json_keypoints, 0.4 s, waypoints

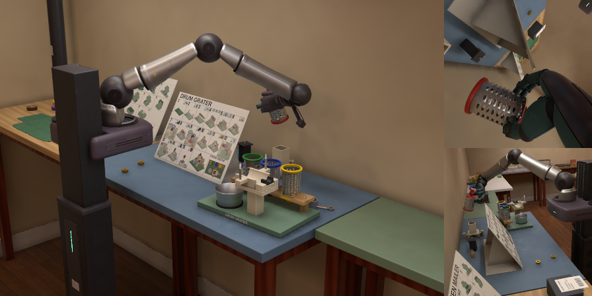R 603 -244 1169, 79 59 -17, -61 72 -32, 55, tips 15 10 125, 24 78 125, 7 80 125, -10 42 56, -22 42 51. Base. Camera -1103 -1708 1759, 66 68 -32, 71 -70 0
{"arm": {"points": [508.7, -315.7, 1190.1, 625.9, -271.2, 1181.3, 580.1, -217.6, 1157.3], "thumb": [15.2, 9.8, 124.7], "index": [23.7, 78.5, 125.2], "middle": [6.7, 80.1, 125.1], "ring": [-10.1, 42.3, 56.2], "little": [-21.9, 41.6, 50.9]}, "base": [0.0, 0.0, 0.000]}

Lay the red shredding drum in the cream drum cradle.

{"arm": {"points": [484.6, -374.3, 1216.5, 575.8, -291.3, 1225.9, 537.6, -266.5, 1186.8], "thumb": [16.1, 33.1, 121.5], "index": [22.6, 66.5, 123.2], "middle": [6.3, 68.0, 122.4], "ring": [-10.6, 41.8, 56.7], "little": [-21.1, 40.8, 51.6]}, "base": [-0.2, 0.0, 0.000]}
